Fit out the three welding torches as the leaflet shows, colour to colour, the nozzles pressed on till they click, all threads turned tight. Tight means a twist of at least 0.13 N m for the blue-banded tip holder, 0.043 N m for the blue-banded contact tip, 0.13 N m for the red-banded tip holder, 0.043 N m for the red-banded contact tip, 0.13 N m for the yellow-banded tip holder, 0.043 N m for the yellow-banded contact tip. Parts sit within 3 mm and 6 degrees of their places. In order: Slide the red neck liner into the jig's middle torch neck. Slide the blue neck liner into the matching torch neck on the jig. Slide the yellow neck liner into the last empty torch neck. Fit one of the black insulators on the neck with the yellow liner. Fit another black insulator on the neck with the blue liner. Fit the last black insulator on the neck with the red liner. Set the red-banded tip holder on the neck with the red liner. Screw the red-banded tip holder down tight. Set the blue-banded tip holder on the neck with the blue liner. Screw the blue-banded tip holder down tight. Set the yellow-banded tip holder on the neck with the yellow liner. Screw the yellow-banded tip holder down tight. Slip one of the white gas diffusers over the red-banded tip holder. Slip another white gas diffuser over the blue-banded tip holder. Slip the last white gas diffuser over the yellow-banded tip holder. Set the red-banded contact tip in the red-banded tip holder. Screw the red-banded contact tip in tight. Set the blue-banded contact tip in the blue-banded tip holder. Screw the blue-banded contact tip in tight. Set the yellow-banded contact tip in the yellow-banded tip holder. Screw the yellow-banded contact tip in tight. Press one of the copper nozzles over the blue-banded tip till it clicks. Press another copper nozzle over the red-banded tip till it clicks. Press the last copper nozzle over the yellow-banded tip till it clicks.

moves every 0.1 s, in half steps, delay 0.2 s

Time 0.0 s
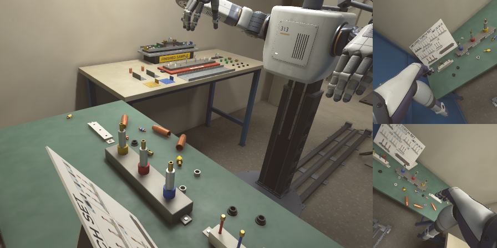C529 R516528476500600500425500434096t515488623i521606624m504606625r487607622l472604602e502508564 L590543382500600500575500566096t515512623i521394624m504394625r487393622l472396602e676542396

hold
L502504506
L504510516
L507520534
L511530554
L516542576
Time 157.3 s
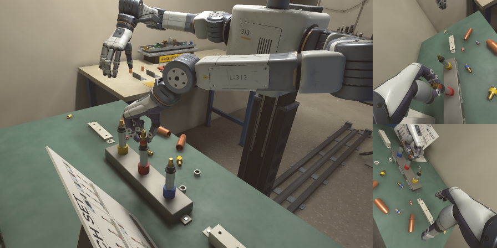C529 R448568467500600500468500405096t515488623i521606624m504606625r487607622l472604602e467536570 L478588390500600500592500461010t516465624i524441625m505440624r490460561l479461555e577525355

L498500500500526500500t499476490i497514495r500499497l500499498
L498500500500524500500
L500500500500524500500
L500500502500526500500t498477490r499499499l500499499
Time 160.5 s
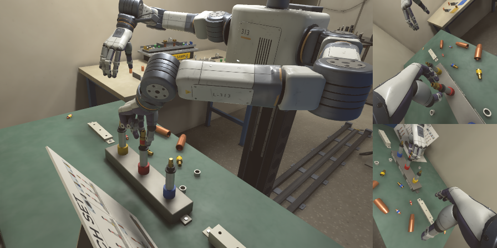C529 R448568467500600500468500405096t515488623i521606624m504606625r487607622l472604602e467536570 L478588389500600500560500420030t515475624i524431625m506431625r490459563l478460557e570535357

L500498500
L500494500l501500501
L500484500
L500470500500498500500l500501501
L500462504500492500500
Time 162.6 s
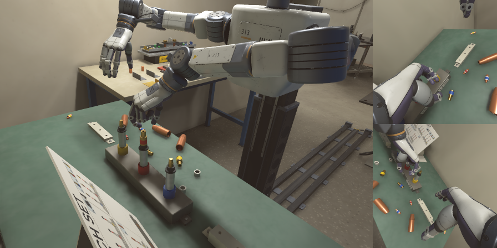C529 R448568467500600500468500405096t515488623i521606624m504606625r487607622l472604602e467536570 L475594421495599515594500535029t515475624i524431625m506432626r490459566l478461560e559524365

L502566504506440504500
L500562502504444506500
L502560502504454504500
L502546502502466504500
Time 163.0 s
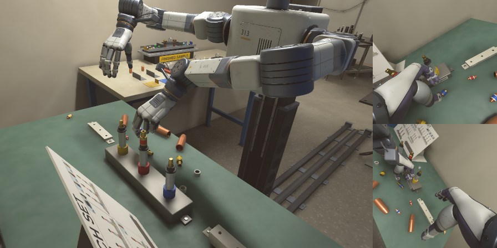C529 R447568467500600500468500405096t515488623i521606624m504606625r487607622l472604602e467536570 L475605424485598515571500571029t515475624i524431625m506432626r490459566l478461560e550534372

L502532500500482502500
L500520500500492500500
hold
L500502500
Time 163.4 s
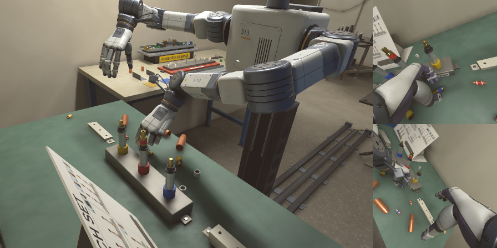C529 R447568467500600500468500405096t515488623i521606624m504606625r487607622l472604602e467536570 L475615424479597513551500586029t515475624i524431625m506432626r490459566l478461560e546544376

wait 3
L500506500
L500512498
L498522498
L498526498
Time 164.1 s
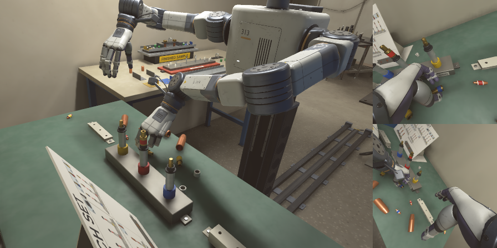C529 R448568467500600500468500405096t515488623i521606624m504606625r487607622l472604602e467536570 L475616424479597512550500586029t515475624i524431625m506432626r490459566l478461560e546544377

L500522500
L500516502e498506504
Le496498504
hold
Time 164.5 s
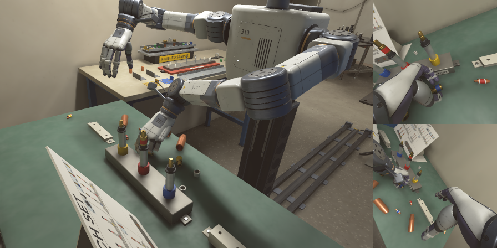C529 R447568467500600500468500405096t515488623i521606624m504606625r487607622l472604602e467536570 L475621423479597512550500586029t515475624i524431625m506432626r490459566l478461560e546547377

L500502500500498500500m500499500
hold
hold
Lt500496500i500505500m500504500
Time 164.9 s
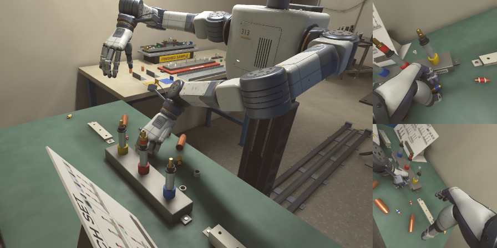C529 R448568467500600500468500405096t515488623i521606624m504606625r487607622l472604602e467536570 L475621424479597512550500587029t515475624i524431625m506432625r490459566l478461560e546547378

hold
Li500505500m500505500
Lt500497500i500505500m500504500
L500500500t500497500i500505500m500504500
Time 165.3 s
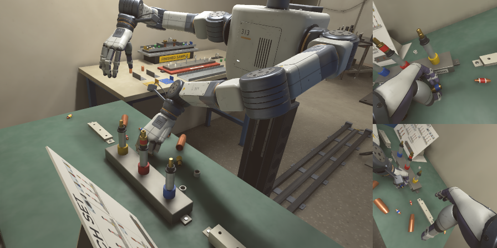C529 R448568467500600500468500405096t515488623i521606624m504606625r487607622l472604602e467536570 L475622424479597512550500587022t515472624i524436625m506435625r490459566l478461560e546547378

Li500505500m500504500
Lt500499501i500501500m500504501
Lt500501500i499501500m500499500
Lt500493498i499504499m500502499r500500499l501499499
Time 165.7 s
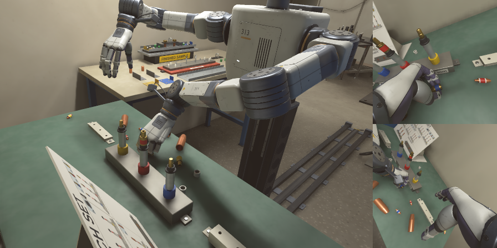C529 R448568467500600500468500405096t515488623i521606624m504606625r487607622l472604602e467536570 L475621423479597512550500587016t515471624i524440626m506439625r490459566l478461560e546547378

Lt501486496i499507498m500504498r500500497l501499497
Lt501482495i499509497m500507497
Lt502484495r500500497l501500497
Lt502484495i498510497m499509497r500500497l501500498
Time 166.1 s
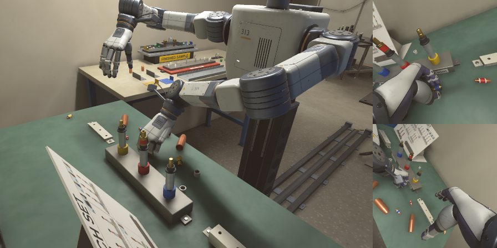C529 R448568467500600500468500405096t515488623i521606624m504606625r487607622l472604602e467536570 L475621423479597512550500587014t515469624i524441626m506439625r490459564l479460558e546547378

Lm499509496l500500498
Lr500500497l500500498
L500500500l500500498
L500494500500502500500r500500497l500499498
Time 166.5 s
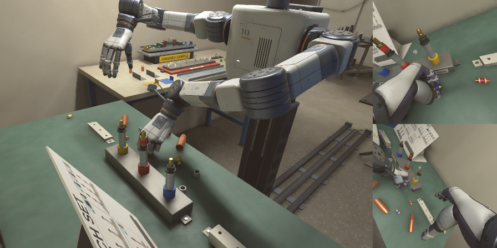C529 R448568467500600500468500405096t515488623i521606624m504606625r487607622l472604602e467536570 L475621424479597512550500587013t515469624i524441626m506440625r490459561l479460555e546547378

L500484500498502498500
L498464500494508492500
L496442502490514484500r500499498l500499498
L496420502484522476500e484428508
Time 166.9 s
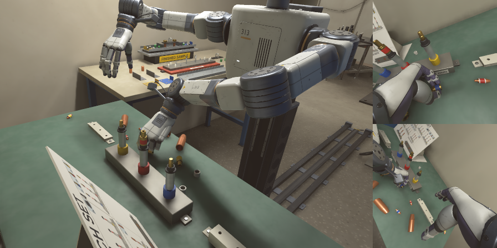C529 R448568467500600500468500405096t515488623i521606624m504606625r487607622l472604602e467536570 L475619423480597512550500586013t515469624i524442626m506440625r490460558l479459553e546546378

Re500500498 L496408502477530468500e480412518
L500404492471536465500m500507497r499499499
L506412480467536463500
L515428458463536465500
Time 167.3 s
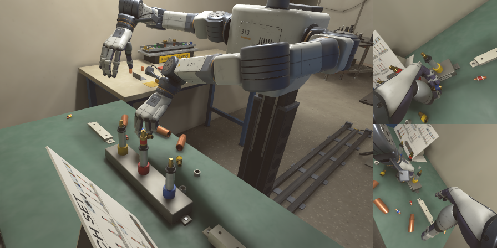C529 R448568467500600500468500405096t515488623i521606624m504606625r487607622l472604602e467535570 L475603423498600501565500576013t515469624i524442626m506440625r490459556l478459551e543534379

L525442441461538469500
L533454425459538471500e526434487
L536458417457538473500
L538462415454538477500
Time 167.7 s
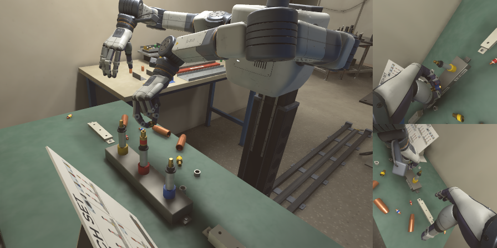C529 R447568467500600500468500405096t515488623i521606624m504606625r487607622l472604602e467536570 L479589413518595473582501557013t515469624i524442626m506440625r490458556l478459551e543519381

L538464417454538479500
L540464417454538483500e545462471
L540466415452536485500e551474463
L542470417452536489500e553474467
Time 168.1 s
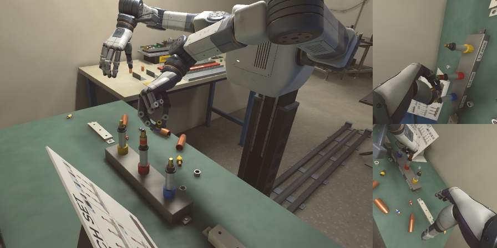C529 R447568467500600500468500405096t515488623i521606624m504606625r487607622l472604602e467536570 L487581395520577439595500532013t515469624i524442626m506440625r490458556l478459551e550507377

L540476421450536493500e552468475
L535496435452536497500e540488477
L527522449454534499500e525526469
L517546470460530499500e509558468
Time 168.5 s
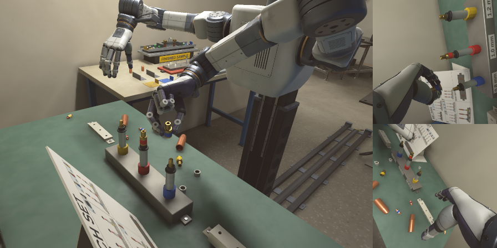C529 R448568467500600500468500405096t515488623i521606624m504606625r487607622l472604602e467536570 L495574377505550414600501507013t515469624i524442626m506440625r490458556l478459551e561501370

L510554484470524501500e498570476
L504544496482514502500e496558482
L502528500490506502500e498540488
L500512502e500522494
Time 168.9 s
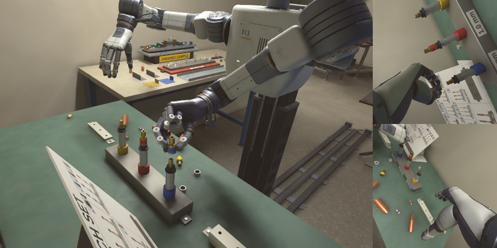C529 R447568467500600500468500405096t515488623i521606624m504606625r487607622l472604602e467536570 L497582371487527405599500487013t515469624i524442626m506440625r490458556l478459551e564510365

L500504500e500508498
hold
L500500500500502500500
hold
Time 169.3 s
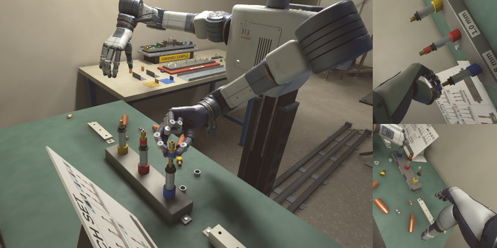C529 R448568467500600500468500405096t515488623i521606624m504606625r487607622l472604602e467536570 L497584371486524404599500486013t515469624i524442626m506440625r490458556l478459551e564515363

hold
hold
L500500500502500502500
L500500498506498502500e516514488
L500500498510498504500e524520482
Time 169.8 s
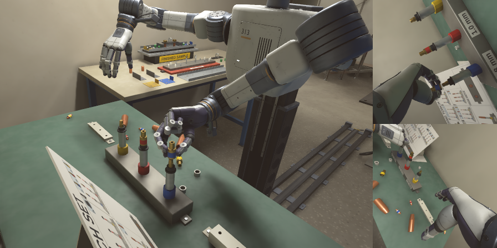C529 R448568467500600500468500405096t515488623i521606624m504606625r487607622l472604602e467535570 L497584371485524404599500485013t515469624i524442626m506440625r490458556l478459551e564515363

L500500498512500504500e528520479
L500502500510502504500
L500506500506500504500e518524486
L500510500e514532488
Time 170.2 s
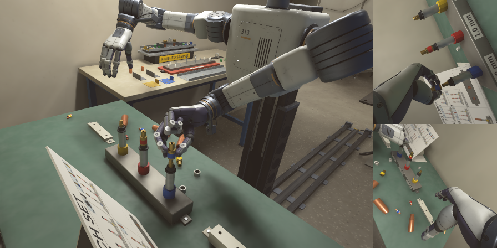C529 R447568467500600500468500405096t515488623i521606624m504606625r487607622l472604602e467536570 L497584371485531406599504485013t515469624i524442626m506440625r490458556l478459551e568518360

L500516498502500500500e510532492
L500518500e506526494
L500518500e504528496
L500514500e506528496
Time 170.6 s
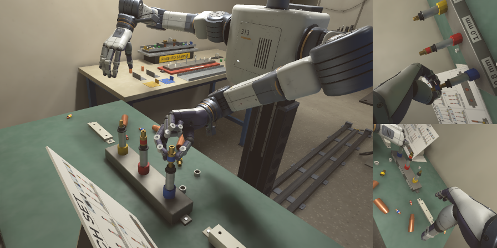C529 R447568467500600500468500405096t515488623i521606624m504606625r487607622l472604602e467536570 L497587371485533407599505485013t515469624i524442626m506440625r490458556l478459551e571524358

L500508500e506520496
L500504500e506512496
hold
hold
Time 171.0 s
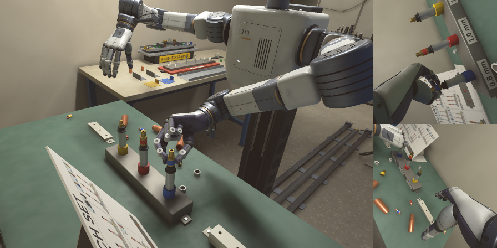C529 R447568467500600500468500405096t515488623i521606624m504606625r487607622l472604602e467536570 L497589371485533407599505485013t515469624i524441626m506440625r490458556l478459551e572529357

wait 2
Lt502492498i499505499m500504499
Lt500499500i500500501m500501500
Lt500502500i500498500m500498500
Lt500504500i500496500m500496500
Lt500507500i500487500m500492500r500501502l500501501
Li500490499m500493500r501503503l501503503
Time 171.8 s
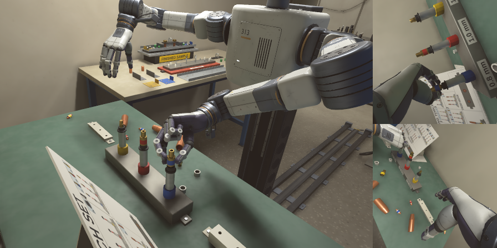C529 R448568467500600500468500405096t515488623i521606624m504606625r487607622l472604602e467536570 L497589371484533407599505485017t514471624i524440626m507438625r490458556l478459551e572529357

L500500500t500502500i500494499r500501506l501502505
Li500500499l500501503
Lr500500503l500500502
Lr500500502l500499503
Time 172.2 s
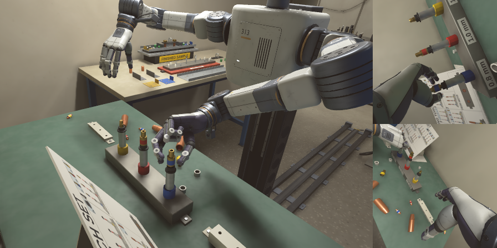C529 R448568467500600500468500405096t515488623i521606624m504606625r487607622l472604602e467536570 L497589371484533407599505485031t514476624i524430626m507431625r490460561l479461555e572529357

Lr500500502
Lr500500502l501500503
L500496500r500500502l500500502
L500490500r500500502
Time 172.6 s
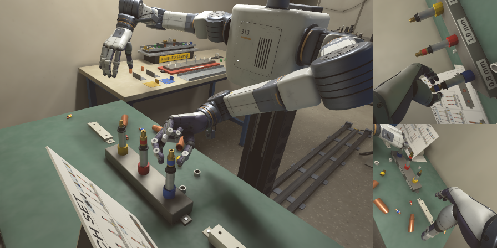C529 R448568467500600500468500405096t515488623i521606624m504606625r487607622l472604602e467536570 L497589371484533407599505485030t515475624i524431625m507431625r490460564l478460558e572529357

L500480500l500500501
L500470500
L500462500502494500500
L500462500506486500500
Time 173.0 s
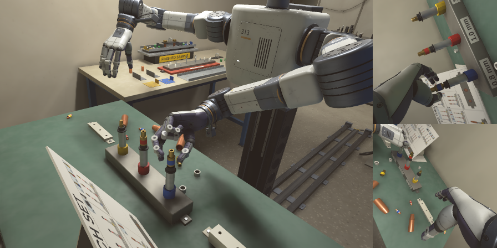C529 R448568467500600500468500405096t515488623i521606624m504606625r487607622l472604602e467536570 L497587371484533407599505485030t515475624i524431625m507431625r490460566l478461560e573528356

L496466500512476500500e482484510
L492476498518466498500
L492484498522456500500
L492492498524450502500
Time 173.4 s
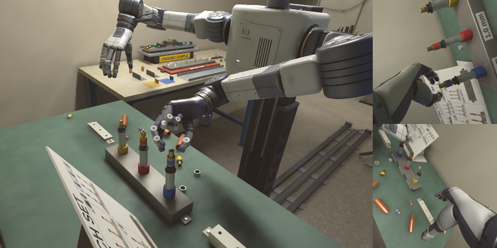C529 R448568467500600500468500405096t515488623i521606624m504606625r487607622l472604602e467536570 L497580371496538408600505497030t515475624i524431625m507431625r490460566l478461560e572525357

L494494496526446505500
L494494494526444507500e466520519
L494494494524444510500e466502521
L494494494524446512500e466476525
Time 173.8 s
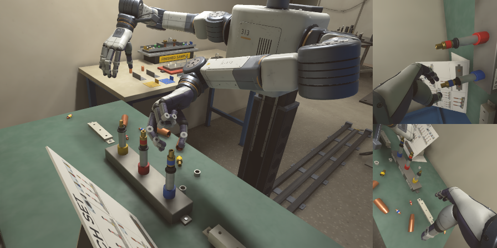C529 R447568467500600500468500405096t515488623i521606624m504606625r487607622l472604602e467536570 L497578370526554420594504533030t515475624i524431625m507431625r490460566l478461560e565528361

L496494494522446514500e470458525
L498494494520446516500e474456525
L498494494518444520500e478452524
L498494492518446522500e484452522
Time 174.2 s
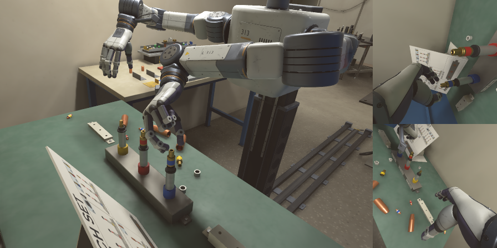C529 R447568467500600500468500405096t515488623i521606624m504606625r487607622l472604602e467536570 L497578370547569445574503567030t515475624i524431625m507431625r490460566l478461560e558525365

L498494492516444522500e486452522
L500494492512446524500e490466516
L502494494511446526500e494478510
L502496494509446526500e500488504
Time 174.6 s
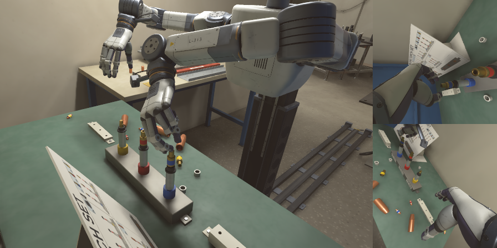C529 R448568467500600500468500405096t515488623i521606624m504606625r487607622l472604602e467536570 L497577370552581474542502591030t515475624i524431625m507431625r490460566l478461560e555515370

L502496494507444526500e502484504
L504496494503444526500e502482504
L504494496501444528500
L504496496499446526500
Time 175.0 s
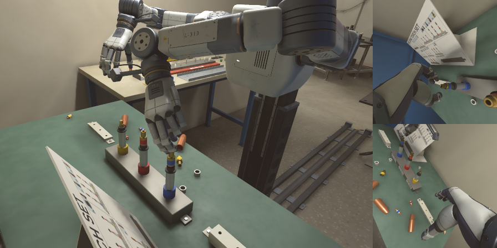C529 R448568467500600500468500405096t515488623i521606624m504606625r487607622l472604602e467536570 L497577369541591497504501600030t515475624i524431625m507431625r490460566l478461560e554512371

L506498496495446526500e506494498
L506498498493444526500e504480504
L504496500488444524500
L504496500488446522500
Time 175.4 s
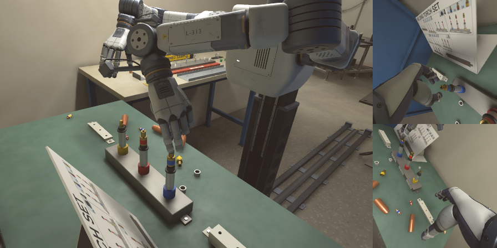C529 R448568467500600500468500405096t515488623i521606624m504606625r487607622l472604602e467536570 L497577369522597507465501594030t515475624i524431625m507431625r490460566l478461560e556510371

L504502500488452520500
L504504500488458516500
L502508500490470510500
L500508500494482506500
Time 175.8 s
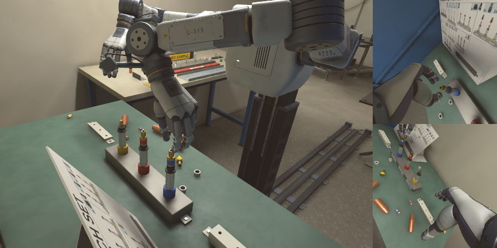C529 R448568467500600500468500405096t515488623i521606624m504606625r487607622l472604602e467536570 L497576369504600504434500575030t515475624i524431625m507431625r490460566l478461560e557509370

hold
L500502500
L500502500500500500500
hold
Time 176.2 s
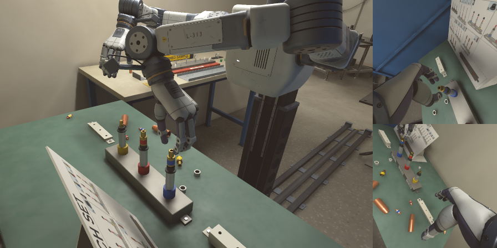C529 R447568467500600500468500405096t515488623i521606624m504606625r487607622l472604602e467536570 L497578369500600500426500567030t515475624i524431625m507431625r490460566l478461560e556511370

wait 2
L500504500t501498500i500502500m500501500
L500510500t501492499i499504499m500504499r500500499l501500498e498498502
L500522500t501497500i500502500m500502500r500500501l501500500
L500528500t501492498i499504499m500504499r500500498l500500498
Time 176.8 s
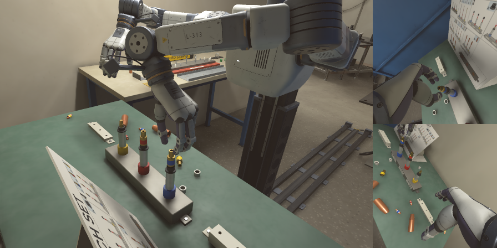C529 R448568467500600500468500405096t515488623i521606624m504606625r487607622l472604602e467536570 L497578369500600500426500567029t515475624i524431625m507431625r490460566l478461560e556511370

L500532502t500499500i500501500m500501500r500500501l500500501
L500528500t500493498i500504499m499504499r500500498l500500499
L500524500t499502500i500499500m499500500r500500501l500500501
L500516500t499504501i500499501m500499501
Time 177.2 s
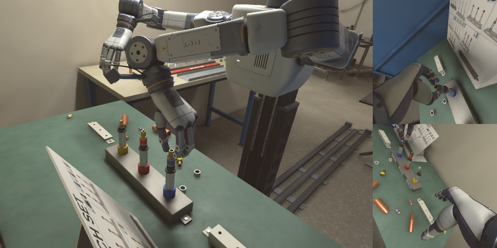C529 R448568467500600500468500405096t515488623i521606624m504606625r487607622l472604602e467535570 L497583369500600500426500567018t516468623i523435625m507435625r490460565l479461558e555513370

L500508500t499506502
hold
Lt500501500
hold
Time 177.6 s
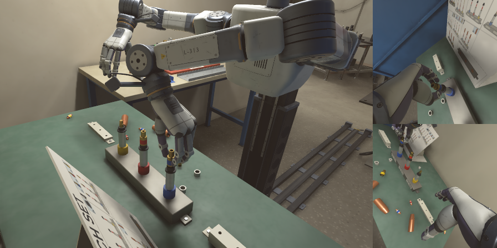C529 R448568467500600500468500405096t515488623i521606624m504606625r487607622l472604602e467535570 L497587369500600500426500567022t515471624i523434625m506435625r490460566l478461559e555515370

Lt500493500i500506500m500505500
Lt500495500
L500500500500502500500i500506500m500506500
L500500500500504500500t500497500i500501500m500506500
L500500500500508500500t500499499i500503499m500501499
